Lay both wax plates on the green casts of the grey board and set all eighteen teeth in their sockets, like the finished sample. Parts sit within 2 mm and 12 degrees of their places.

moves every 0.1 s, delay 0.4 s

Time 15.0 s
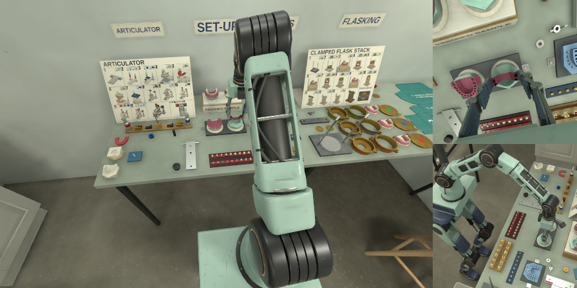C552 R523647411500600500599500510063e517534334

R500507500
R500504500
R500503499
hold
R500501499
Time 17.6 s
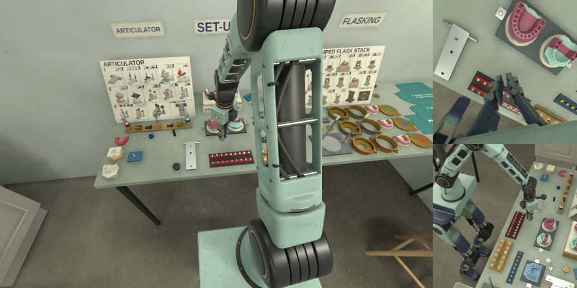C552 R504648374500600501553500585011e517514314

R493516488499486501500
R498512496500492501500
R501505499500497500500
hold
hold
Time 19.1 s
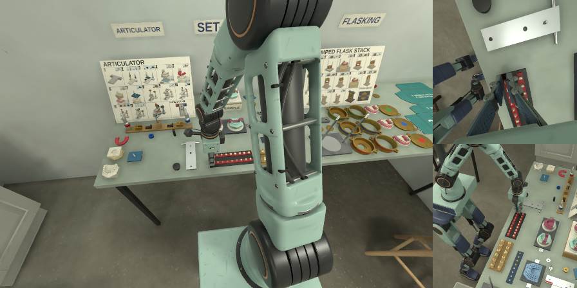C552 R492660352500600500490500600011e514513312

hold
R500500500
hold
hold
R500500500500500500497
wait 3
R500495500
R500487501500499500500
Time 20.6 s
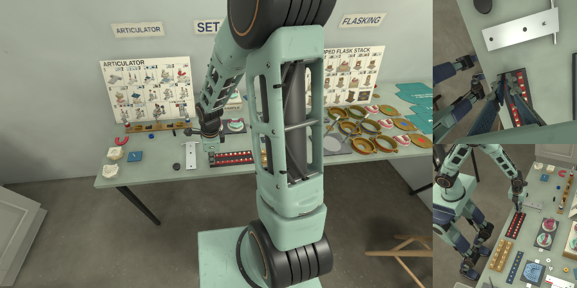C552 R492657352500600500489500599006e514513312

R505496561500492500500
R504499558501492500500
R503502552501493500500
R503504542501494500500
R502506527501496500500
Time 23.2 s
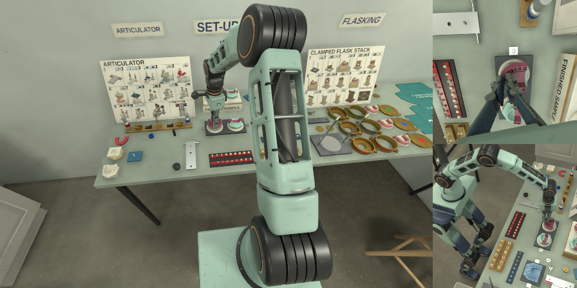C552 R496651400500600500468500595007e520530332

R500492500
R500484495
R501485478500502500500
R502491459500504500500
R502496446500506500500
R502499440500507500500
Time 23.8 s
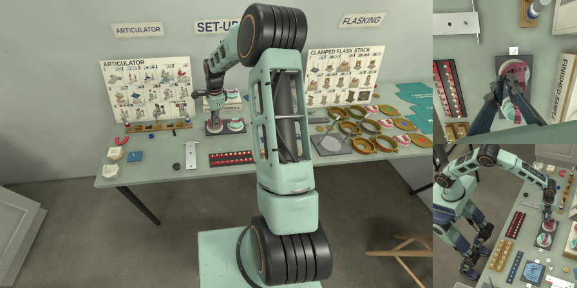C552 R496650400500600500468500595010e520530331

R502504439499508500500
R502509441499509500500
R502517449499508500500
R502523458499507500500
R501522476498504499500
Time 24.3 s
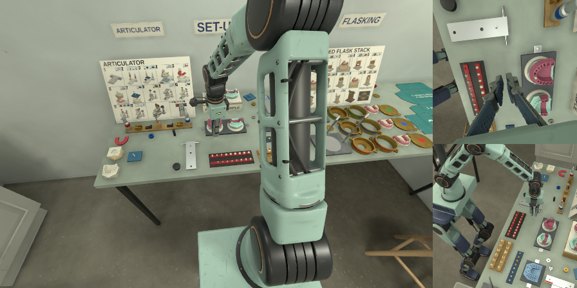C552 R497645381500600501474499597010e521515316

R500518491499502499500
R500511498499501500500
R500503499
hold
hold
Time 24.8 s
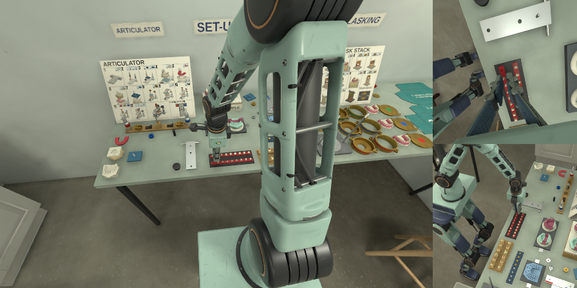C552 R497654353500600501489499599010e518510309

R500506500
R500511500
R500510501
R500506501
hold
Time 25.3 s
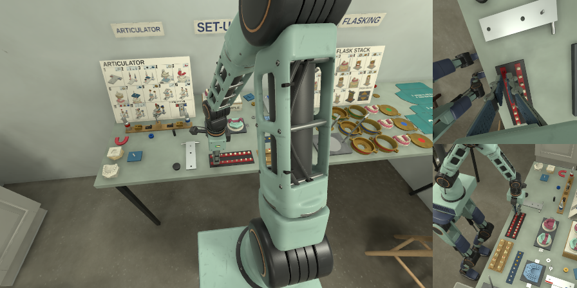C552 R497657352500600500490500599010e517512311

hold
R500501500
R500500500
hold
hold
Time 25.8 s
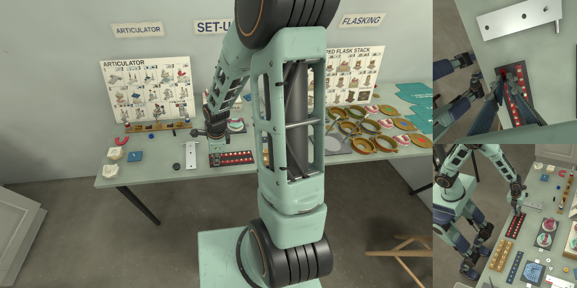C552 R497661352500600500490500599010e516514314

R500500500500500500497
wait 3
R500495500
R500487501500501500500
R499477508500502500500
R498470521500503500500
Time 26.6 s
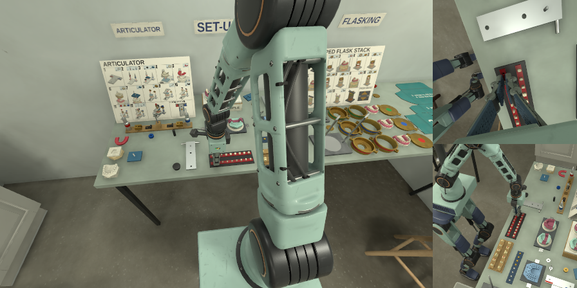C552 R497661352500600500490500599006e516514314

R496471537500505500500e501499498
R495479550500506500500e497509513
R494489558500507500500e496517525
R495496561500509500500e495524532
R495499559500508500500e494527532
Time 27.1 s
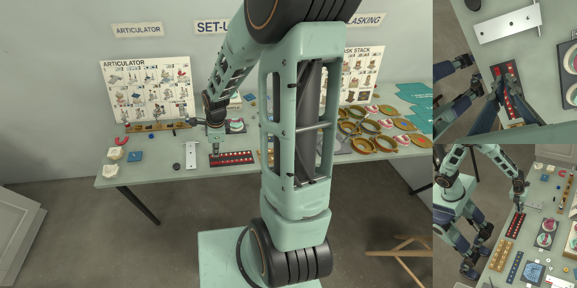C552 R497651357500600500492500600006e518510309

R495502553501506500500
R496504541501505500500
R498506527501504500500
R499505515
hold
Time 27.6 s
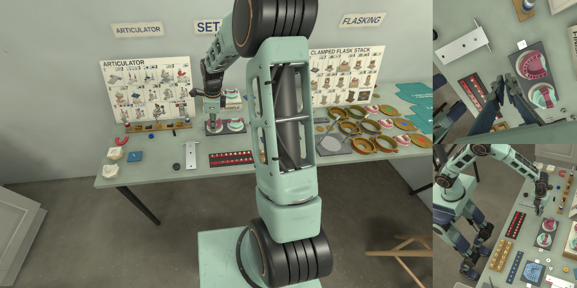C552 R494645390500600499508501600006e516521322

hold
hold
hold
R500503501
R500507501
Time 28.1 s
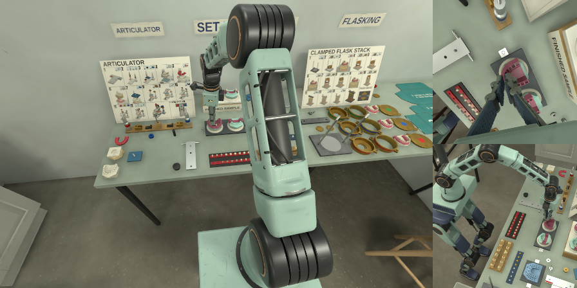C552 R494648400501600499512501599006e515529330

R500508500
R500506500
R500505500
R500504500
hold
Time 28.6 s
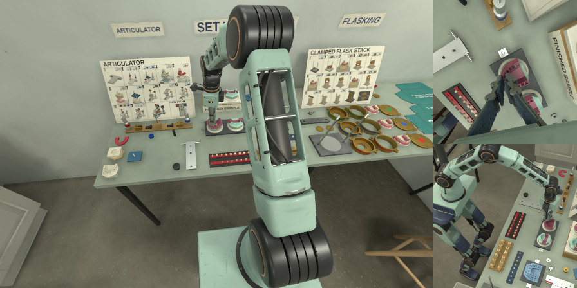C552 R494649401501600500512500599006e514530331

hold
R500500500
hold
R500500500500500500504
hold
hold
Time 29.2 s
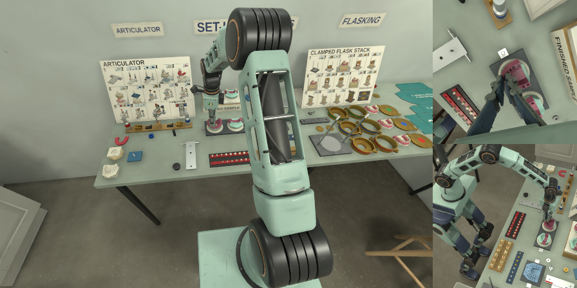C552 R494651401501600500512500599006e514531331

hold
hold
hold
hold
hold
R500492499
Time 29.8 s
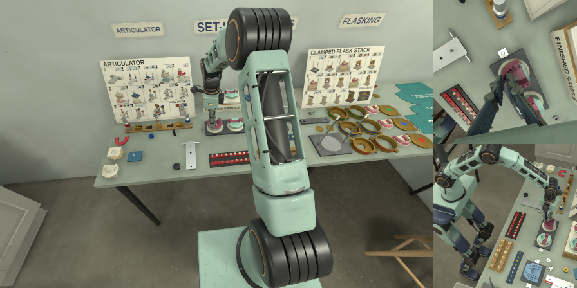C552 R494651401501600500512500599010e514531331

R501484495
R505485478500499500500
R508491459500497500500
R511496445500494500500
R512500440500492500500
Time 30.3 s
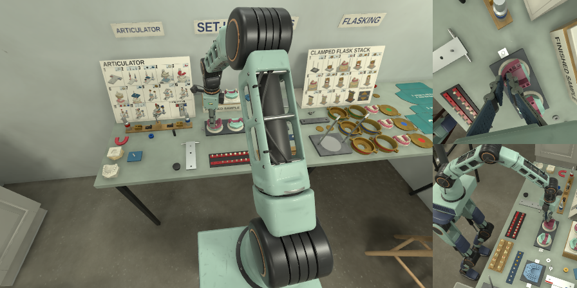C552 R494650400501600500512500599010e514530331

R512504440500492500500
R512509441499492500500
R510517449499492500500
R508523458498493500500
R505522475498496500500
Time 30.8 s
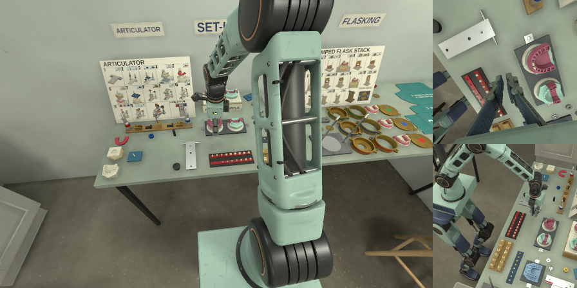C552 R497645381500600501506499600010e518515316

R502519490499497500500
R500511498
R500503500
hold
hold
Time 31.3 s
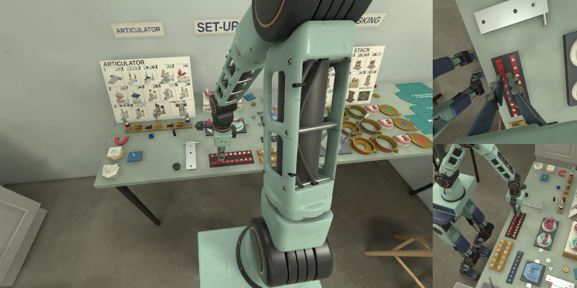C552 R502654353500600500491500600010e520510309

R500505500
R500509500
R500509500
R500505501
hold
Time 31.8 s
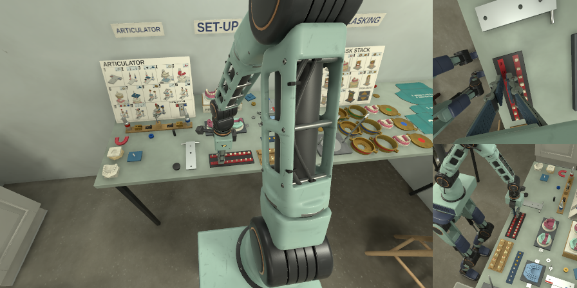C552 R502657352500600500490500599010e520511311

R500501500
hold
hold
hold
R500500500500500500497
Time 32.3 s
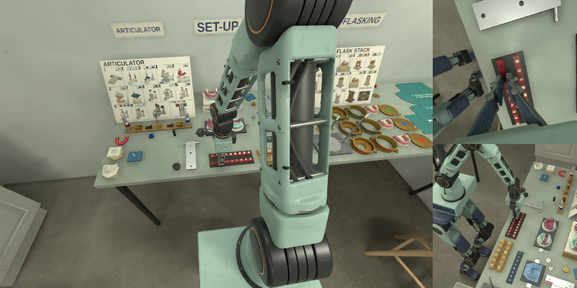C552 R502661353500600500490500599010e519513314

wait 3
R500498500
R500491500500501500500
R499482503500503500500
R496472516500506500500
R493468531500509500500
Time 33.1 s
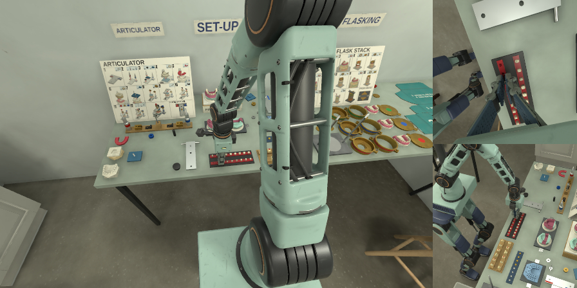C552 R502661353500600500490500599005e519513313

R489475545500514500500
R487484555499518500500
R486493560499520500500e485523529
R486498561500521500500
R487501556501518500500
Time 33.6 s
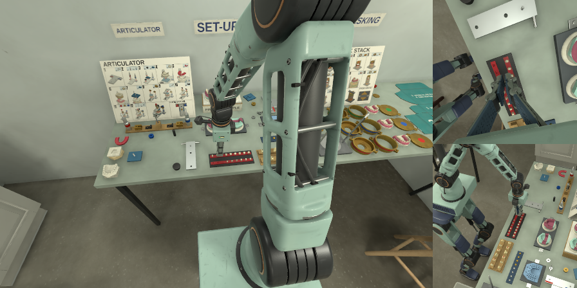C552 R501649360500600500499500600005e520510309

R489503549501515500500
R492505535501511500500
R495506521502507500500
R498504510502504500500
hold
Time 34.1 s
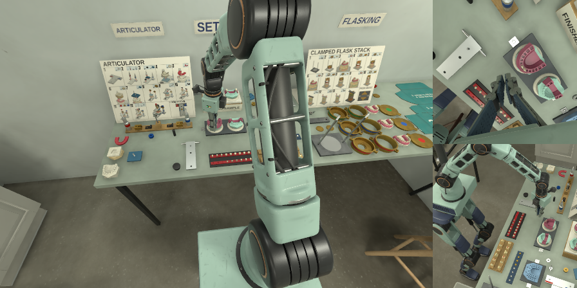C552 R495645388500600499531501595005e514523324

hold
R500500500
hold
R500503500
R500507500
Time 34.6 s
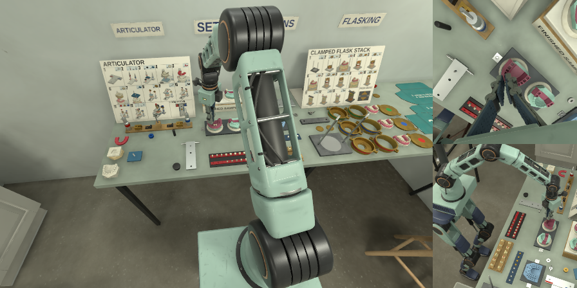C552 R492647402500600500546500589005e511530330

R500508500
R500507500
R501505500
R500503500
R500502501
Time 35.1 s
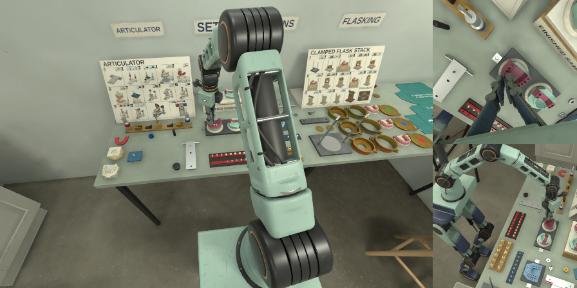C552 R492649402500600500546500589005e511531331

hold
R500500500
hold
R500499500500500500504
hold
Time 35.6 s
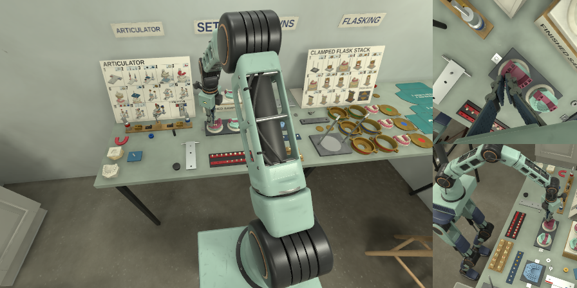C552 R492651402500600500546500589005e511532331

R500500500
hold
hold
hold
hold
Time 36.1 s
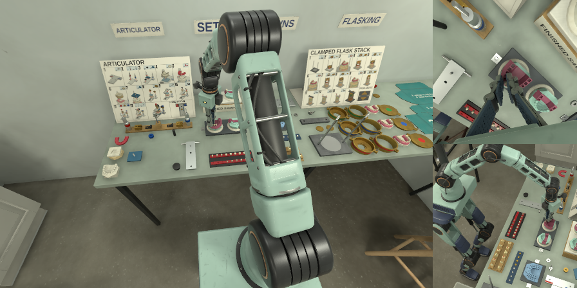C552 R492651402500600500546500589010e511532331

hold
R501491499500499500500
R503483494500498500504
R511485476500495500500
R519492457500491500500
R524496447500487500500
R526499442499482500500
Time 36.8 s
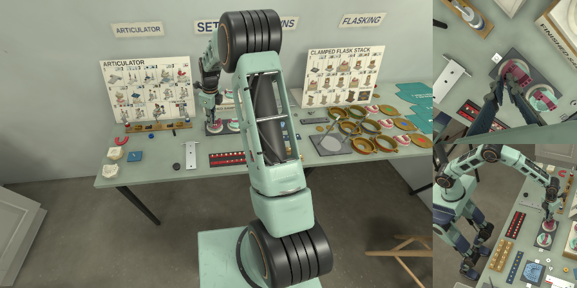C552 R492650402500600500545500589010e511531331

R526504441499479500497
R526509442499478500500
R524516448499481499500
R519522458499485499500
R511524474499489500500
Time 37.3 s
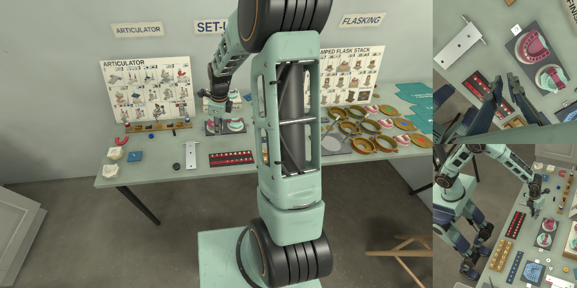C552 R502645379500600501526499597014e518515316

R505520489499493500500
R502511497
R500503499499499500500
R500500500
hold
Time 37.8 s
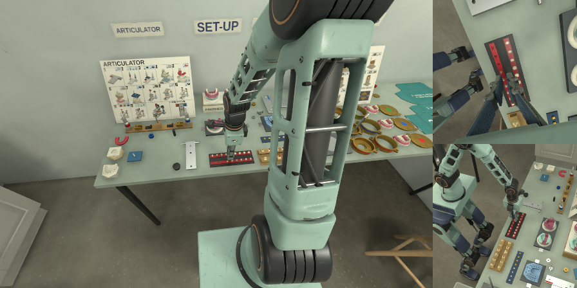C552 R512654355500600501494499600011e525509309

R500501500
R500505500
R500509500
R500508500
R500505500
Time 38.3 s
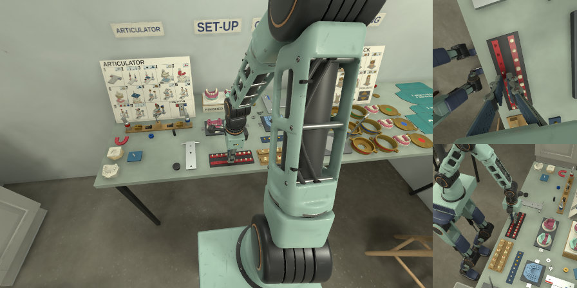C552 R513657354499600500490500600011e525511311

R500502500
hold
hold
hold
hold
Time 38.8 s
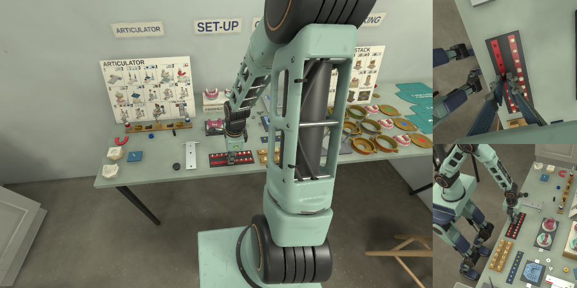C552 R513660354499600500490500600011e525513313

R500500500500500499497
hold
R500500500500500500500
hold
R500499500
R499492500500501500500
R499484502500503500500
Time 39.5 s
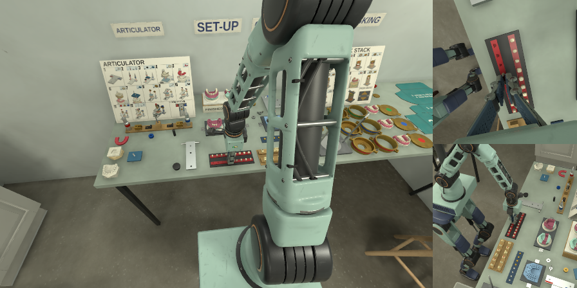C552 R513660354500600500490500600007e524513313

R495476510500506500500
R490472521500510500500
R484475535500516500500
R480482544500521500500
R477490549500524501500
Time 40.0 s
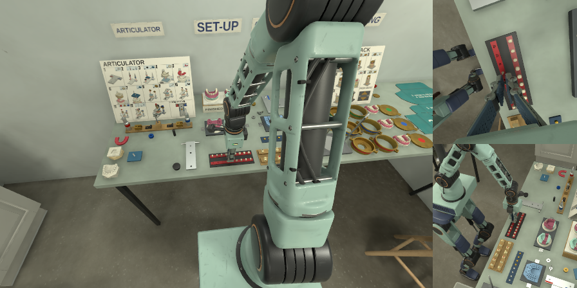C552 R513656354500600500494500600007e525511311

R476494552500527501500e479520526
R476498551500527500500
R476501550501525500500
R479502545501522500500
R483503538501517500500
